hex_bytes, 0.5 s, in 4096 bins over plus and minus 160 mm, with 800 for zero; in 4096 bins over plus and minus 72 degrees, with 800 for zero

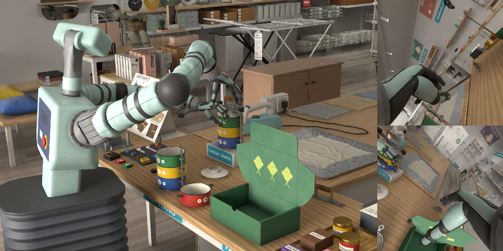R 108 448 1724, 0 100 0, 91 0 41, 81, tips 13 -10 103, 18 89 104, 3 90 105. L 116 601 2024, 60 78 -16, -70 61 36, 18, tips 13 -24 105, 18 -55 106, 3 -55 106. Base. Camera 812, -1 29 96, 100 4 0

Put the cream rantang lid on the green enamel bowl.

7FB7FE80080080080000080080080080080080080080080098C9258BD4FA89C8BBC66800800800800800800800800800800800800
